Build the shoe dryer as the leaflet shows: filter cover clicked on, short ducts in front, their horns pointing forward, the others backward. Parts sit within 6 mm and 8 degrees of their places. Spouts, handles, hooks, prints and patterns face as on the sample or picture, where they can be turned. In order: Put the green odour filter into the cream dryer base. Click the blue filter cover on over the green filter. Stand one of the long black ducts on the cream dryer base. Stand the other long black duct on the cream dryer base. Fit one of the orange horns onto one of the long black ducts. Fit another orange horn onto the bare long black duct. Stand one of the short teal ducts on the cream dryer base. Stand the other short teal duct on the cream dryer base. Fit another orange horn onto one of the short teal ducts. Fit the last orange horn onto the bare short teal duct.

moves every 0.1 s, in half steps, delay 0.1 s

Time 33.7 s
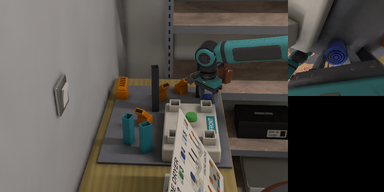C529 R563709612507600506437500578060

R486392473
R474386453500498500500
R464396427
R459414405
R458438388500498500500
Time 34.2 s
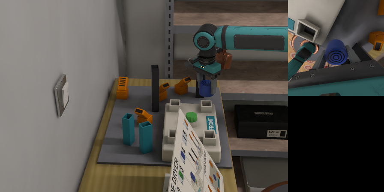C529 R558687603507600506436499577060

R459458377
R457474370
R456484369497498500500
R452488371
R450490377
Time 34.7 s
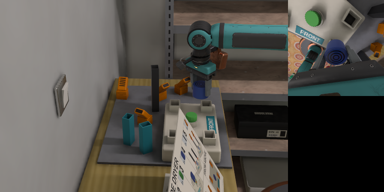C529 R549679578507600507436499576060

R452494396
R461498419
R476508451
R488518474
R498524490
